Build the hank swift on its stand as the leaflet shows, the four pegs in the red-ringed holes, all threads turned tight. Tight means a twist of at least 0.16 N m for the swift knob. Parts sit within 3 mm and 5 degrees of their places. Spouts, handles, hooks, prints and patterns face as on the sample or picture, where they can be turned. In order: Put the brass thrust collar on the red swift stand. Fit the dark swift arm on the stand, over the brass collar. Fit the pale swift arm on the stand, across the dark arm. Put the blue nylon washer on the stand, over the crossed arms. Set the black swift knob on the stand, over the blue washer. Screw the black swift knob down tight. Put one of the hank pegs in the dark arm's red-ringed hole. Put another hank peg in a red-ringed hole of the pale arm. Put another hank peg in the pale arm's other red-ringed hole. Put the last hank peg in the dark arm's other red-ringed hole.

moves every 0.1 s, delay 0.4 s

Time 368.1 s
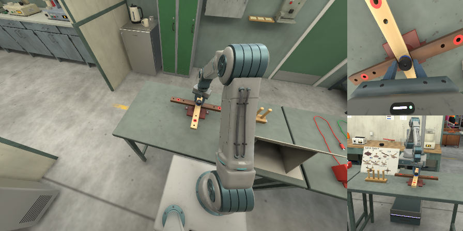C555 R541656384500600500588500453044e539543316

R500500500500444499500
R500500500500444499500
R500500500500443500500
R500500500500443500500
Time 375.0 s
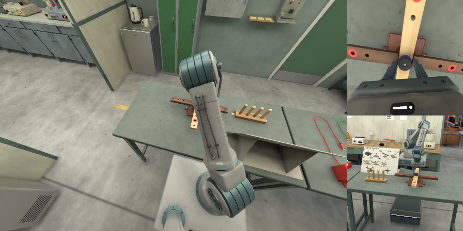C555 R541656384500600500400500502046e514549316

R544480494500487500500
R549487493500487500500
R550492492500487500500
R551496492500487500500
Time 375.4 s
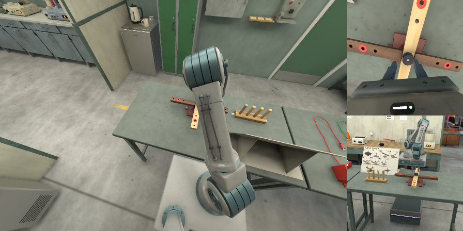C555 R545647384500600500400500495046e517545313

R551498493500487500500
R551499493500487500500
R551499492500487500500
R551499492500487500500
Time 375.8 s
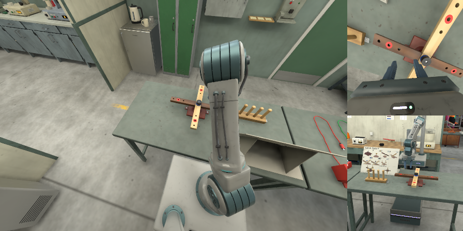C555 R564641381500600501403500476046e528541312

R552500492500487500500
R551501493500487500500
R548502493500488500500
R542502493500489500500
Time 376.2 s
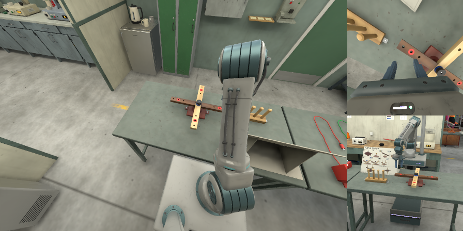C555 R586640378500600501409500458046e540541314

R535503494500491499500
R526505496500493499500
R517505498500495500500
R509505499
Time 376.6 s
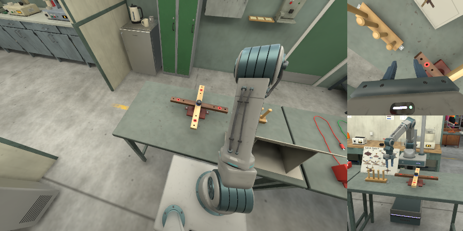C555 R607641375499600500418500442046e553544316

R504504499500499500500
R502502500
hold
hold
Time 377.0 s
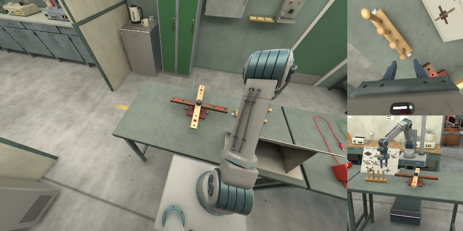C555 R619642373500600500425500433046e561548317

hold
R500507500500500500492
R500515500
R500522500
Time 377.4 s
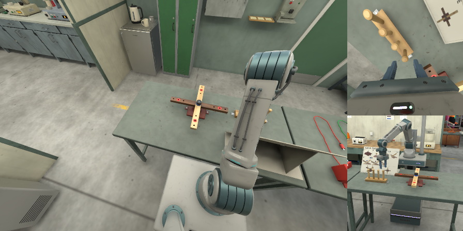C555 R620643373500600500426500433046e562548318

R500524500
R500521500
R500518500
R500512500
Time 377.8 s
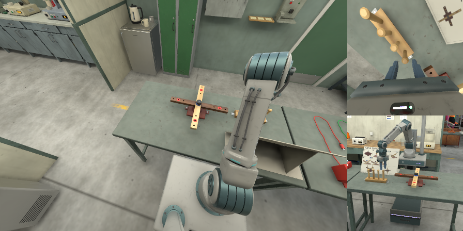C555 R620647373500600500426500433038e562550319

R500508500
hold
hold
R500500500
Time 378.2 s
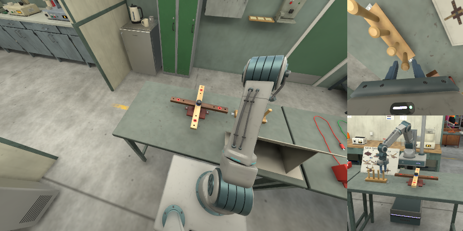C555 R620656373499600500426500433038e564553321

hold
R500500500500500500462
hold
hold
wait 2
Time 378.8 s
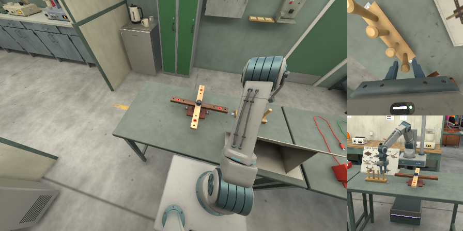C555 R620657373500600500426500433038e564554322

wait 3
R500499499
R500495499
R500489500
R500483500
R499478500
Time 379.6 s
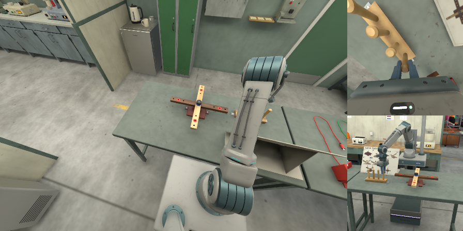C555 R620657373500600500426500433017e564554322

R496470501
R491464502
R481461504
R470462505
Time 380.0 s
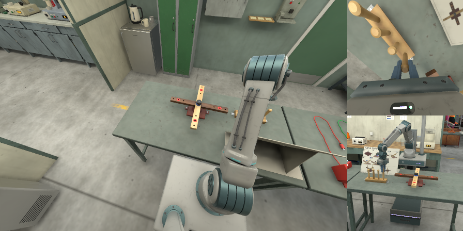C555 R620652373500600500426500433017e563552321

R459469507
R452477509
R449485510
R448490510
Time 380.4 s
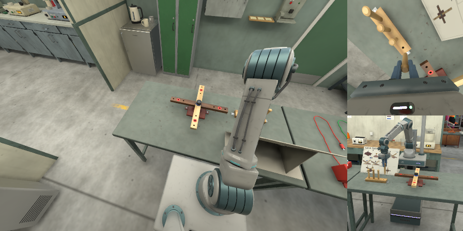C555 R614637374500600500426500433017e559546316

R448494509
R447495510
R447496510
R447496510
